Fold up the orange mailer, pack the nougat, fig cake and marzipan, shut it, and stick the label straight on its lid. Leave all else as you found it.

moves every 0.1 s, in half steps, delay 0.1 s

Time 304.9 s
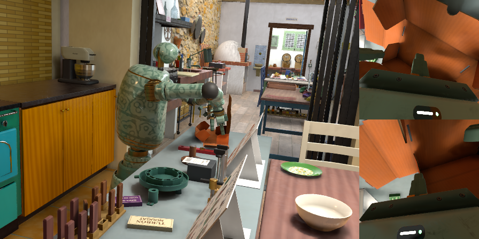C512 R577634777528595516505482598000e544559701 L563633809504593463490537592000e532596894

L473452595543516506500
L473458595541516505500
L471472598538518502500
L466486599533520500500e473462538
L476494570523514499500
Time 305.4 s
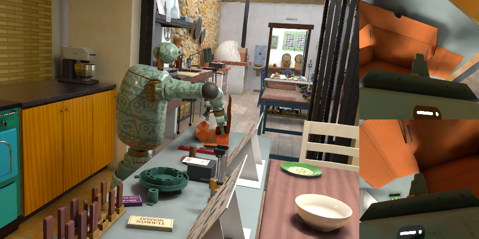C512 R577634777528595516505482598000e544559701 L555624834500600496504504600000e530579903

L489498530
hold
hold
L503514500
L506530500
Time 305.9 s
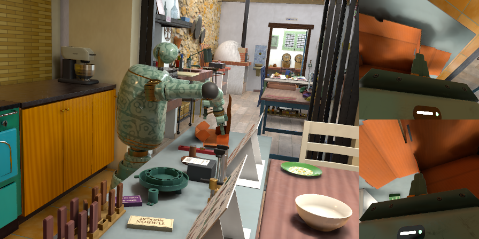C512 R577634776528595516505482598000e544559701 L554626838500600501507499600000e528579905

L518528498
L532518497
L544524497
L547528496
L547534496
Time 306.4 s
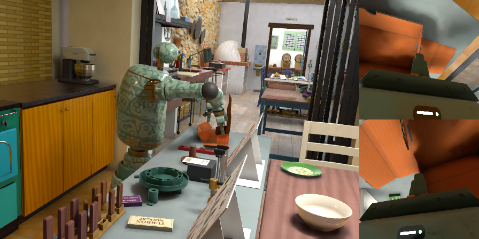C512 R577634777528595516505482598000e545559701 L563629837501600501507499600000e531582901

L545538498
L542542498e509538476
L537538498e506534478
L521532498500500500500
L508528500
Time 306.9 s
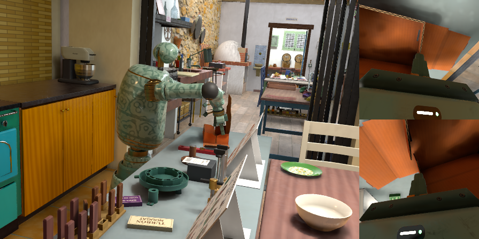C512 R577634776528595516505482598000e544559701 L572635836500600501506499600000e533588897

L503530500
hold
hold
R494480495496500507500
R487454488494500513500
R489458474492500512500
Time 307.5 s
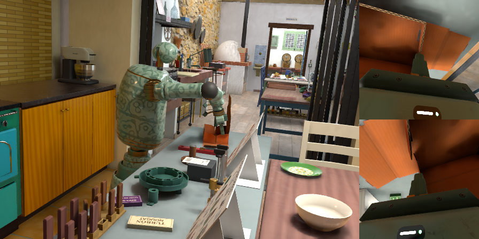C512 R576631775525596514506484599000e544556700 L572635836501600501507499600000e533588896

R489486455492500512500
R488512430492500512500
R487524410492500512500
R484532402491500513500
R484532402489500515500
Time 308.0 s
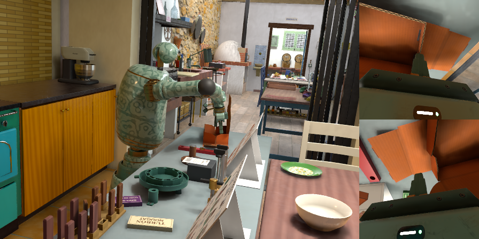C512 R571631756515599507507492599000e537555688 L572635836501600501507499600000e533588896

R486532403489500515500
R486532409489500512500
R490538434493500507500
R495544463496500504500
R501556484497500503500
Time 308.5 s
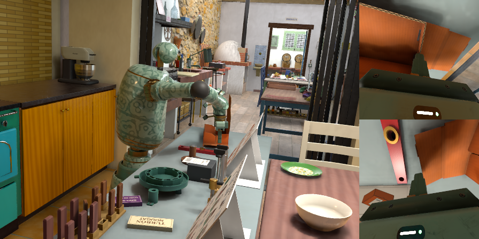C512 R568639737506600501507499600000e530558678 L572635836501600501507499600000e533588896

R503560494
R503542500
hold
hold
hold
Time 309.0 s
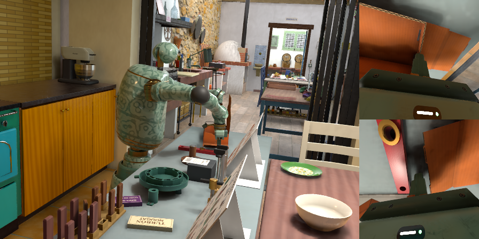C512 R568648735506600500507500600000e532562679 L572635836501600501507499600000e533588896

hold
hold
R504500504
hold
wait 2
R503482524516502488500
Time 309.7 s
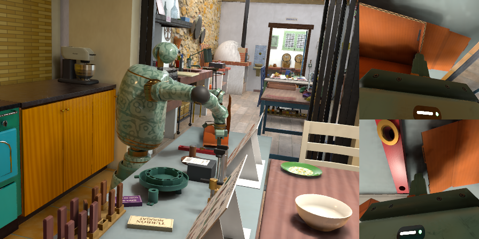C512 R568648736506600500507500600000e532562679 L572635836501600501507499600000e533588896

R502462545533504476540
R505456548542506468540
R507462549545506468540
R509458565545508474527
R511448583546508477500
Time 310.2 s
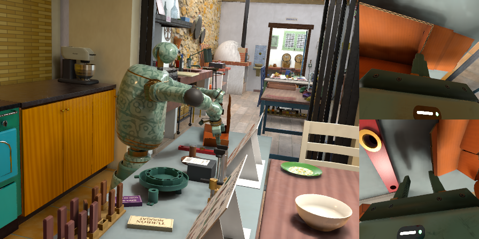C512 R569637748531589533508463593066e521567668 L573635836501600501506499600000e533588896

R512454597543506482500
R511470604539504487500
R512484600527502492500
R510494590511502494492e553516551
R509500579494504495500e563502568
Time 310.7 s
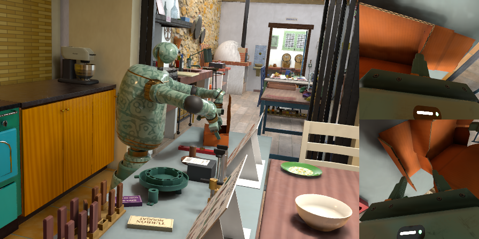C512 R571630771541574553506439579066e529574676 L573635835501600500507499600000e533588896

R509504565481506494492 L497528506
R506514544470506494500 L497522506
R505528524460504496500 L497516506
R505534510454504494500
R503534503451504491500
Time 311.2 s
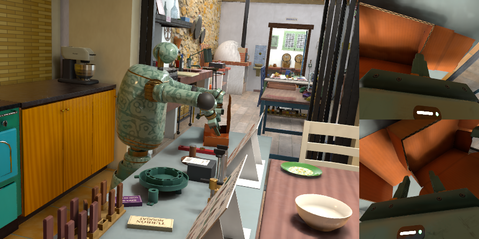C512 R572634783547582533507460591051e544569697 L573635836501600500507500600000e533588896

R500532497451504491500
R500530492453504489496
R501526482461502489500
R502520472468500490463 L497514503
R500514476473500494500 L497508503
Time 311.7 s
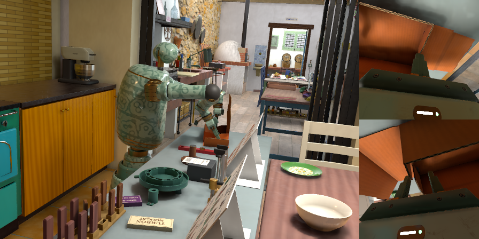C512 R572641780556583498508497600032e549562718 L573635836501600500507500600000e533587896

R498508487477500498500 L497504503
R498504496486500501500 L497502503
R499506499
R499518499
R499528499
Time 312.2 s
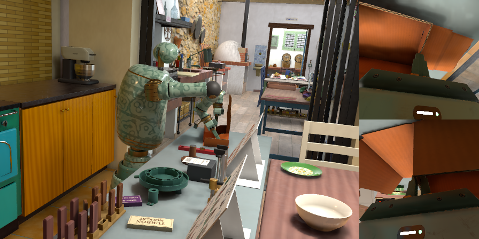C512 R572643778557581487508510599009e550561724 L572635836500600501506499600000e533587896

R500532500
R501530499
R500522497
hold
hold
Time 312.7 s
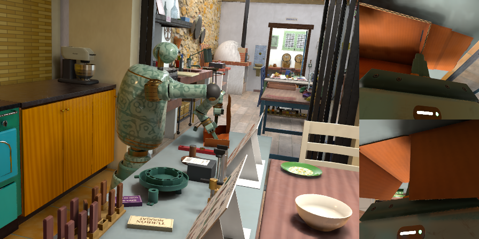C512 R572648778556582488507510599009e550563724 L572635836500600501506499600000e533587896

hold
hold
hold
L500500500
L500498503
L500498508
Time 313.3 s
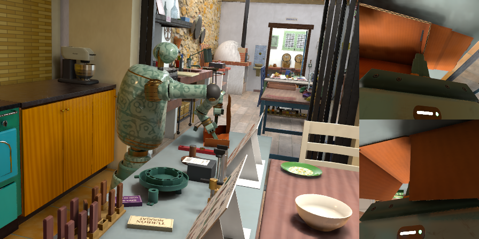C512 R572648778555582488508510599009e550564724 L572635836500600501507499600000e533587897

L502500513
L500514508
L500526503
L499528501
hold
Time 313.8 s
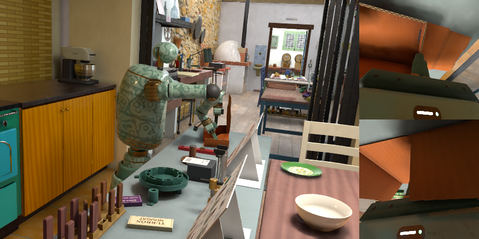C512 R572648778555582487508510599009e550564724 L573636838501600501507499600000e532587898

hold
R503512503507500495495
R503512506513498495500
R502512504510498495500
R504512496 L499524501
L499512501
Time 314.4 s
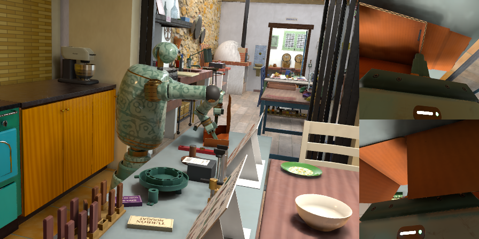C512 R571648779555583494507502600004e550565721 L573636838501600501507499600000e532587898

L499498501
L499494501
R504512493497500494490 L499498501
L500514503
L501528501
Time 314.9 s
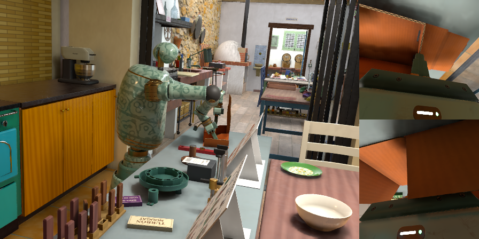C512 R572648779555583495507501600003e550565720 L572635838500600501507499600000e532587898

R503512494494500495500 L500532500
hold
hold
L500516503
L500504503
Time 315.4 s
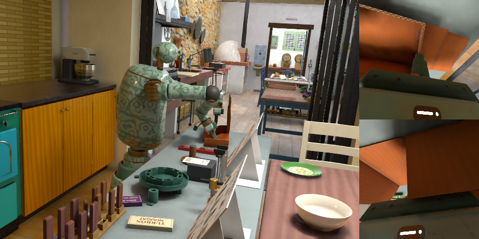C512 R571648779555583495507501600003e550565720 L573635838500600501507500600000e532587898

L503500503
L506504500
L506516500
R503510494494500495527 L503528500
R504498496494502495500 L501530501
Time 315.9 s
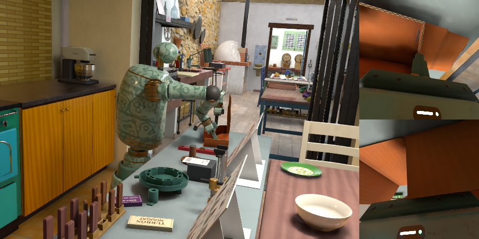C512 R571648779555583495507501600021e550565720 L573635838501600500507499600000e532587898

R501480496496502496520
R494448500501500511500
R487420502506500529500
R486416498509502538500
R488428489507500536540
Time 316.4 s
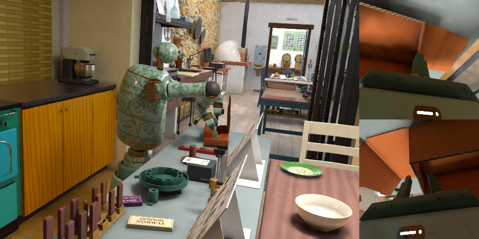C512 R568634778541591495509501600041e548556714 L573636838500600500507500600000e532587898

R493450472511498529540
R496472451514500523514
R499486426517500520500e460516393
R500494416518498519500e450524389
R500508429515498516500
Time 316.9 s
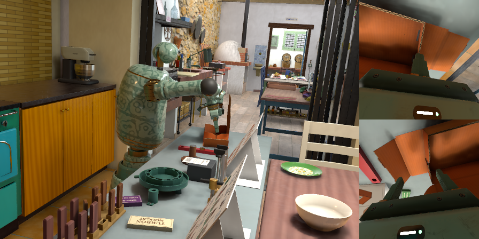C512 R567626766522597506508492599085e539556690 L573636838500600500507500600000e533587898

R501524452512500511500
R502548477509500505500
R503566494506500503500
R503548503504500501500
R503520503
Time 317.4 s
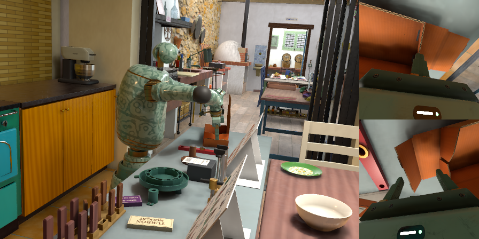C512 R566636757516598516508483598085e535565682 L573636838500600501507499600000e533587898

hold
hold
R500506500500502500460
R499510499500502500460
R499508499499502501460
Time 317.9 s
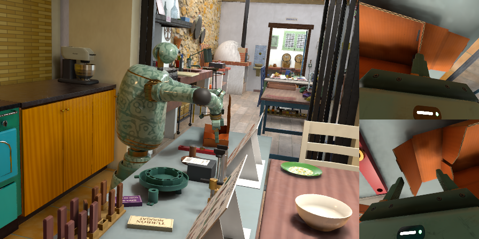C512 R566637757516597516509482598085e534565682 L573636838500600501507499600000e533587898

hold
hold
R504502501500500500460
R504502501500500500460
R503502500500500500460
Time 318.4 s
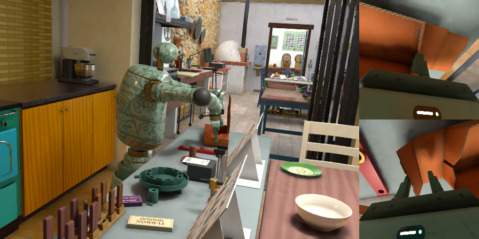C512 R566638757516597516510483598027e534565682 L573636838500600501507499600000e533587898

R501502501500500500489
R503498503499500501500
R505478507492500500500
R505456515485500502500
R507446528478500504500
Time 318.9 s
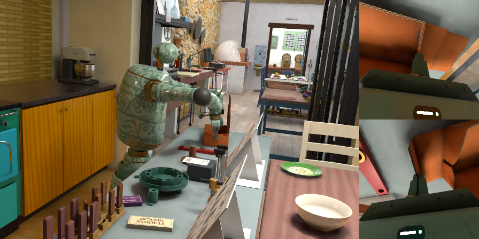C512 R566634758516598512510486599002e537561686 L573636838500600501507499600000e533587898

R507446539475500504500 L500530500
R508450553476500503500
R509456562478500504500
R510466566479498502500
R510474566479498502500
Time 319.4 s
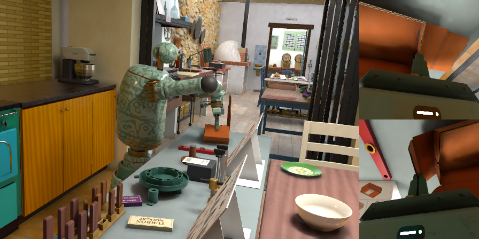C512 R567621768513598487510512599002e545548710 L573636838501600501506499600000e533587898

R512484565480500501500
R510492558483500501500
R509498538
R506502511499500499500
R502508477499500499500
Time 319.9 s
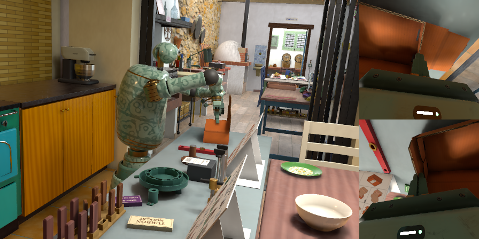C512 R568618781511596473509526596002e547544728 L573636838501600501506499600000e533587898

R501516452
R499524445499500499500
R499530448
R500522467
R502510486500500500540
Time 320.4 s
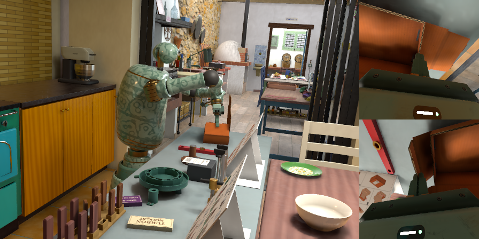C512 R567623769511595472509527596002e546546718 L573636838501600501506499600000e533587898

R503504497500500500540
R503502500499500499540
R504502501497500500522
R504502501499500501500
hold
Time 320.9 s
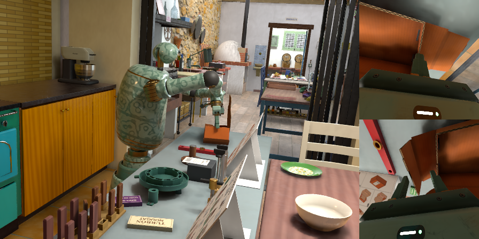C512 R567623769512595471509528596060e546546718 L573636838501600501506499600000e533587898

hold
hold
R502470489527500495500
R503446473552498490492
R504460455553500489500
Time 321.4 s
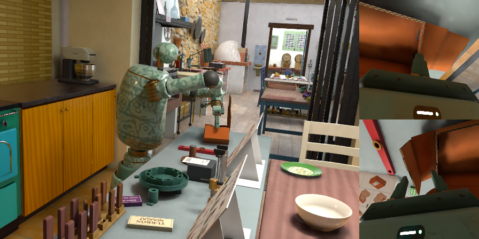C512 R567618766515598489509510599058e543546704 L573636838501600500506500600000e533587898

R506494449541500491500
R509512449534500493500
R509520451535500491500
R507550469549502485500
R507576495566504481500
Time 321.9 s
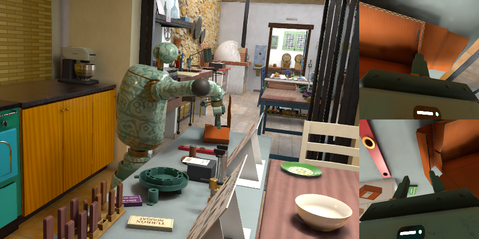C512 R568619754523595521509477597052e526560674 L573636838501600501506499600000e533587898

R507572534573508480500
R509548568571508481500
R507526582553506486500
R508514577531506490500
R510500572507506493500
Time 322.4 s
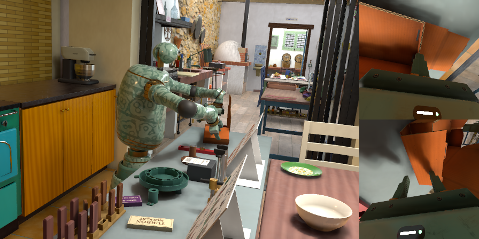C512 R570632766539566565506428569052e518582668 L573636838501600501506499600000e533587898

R509488568486508495500
R509488565467506497500
R508496559459506498500
R509500538469504499500
hold
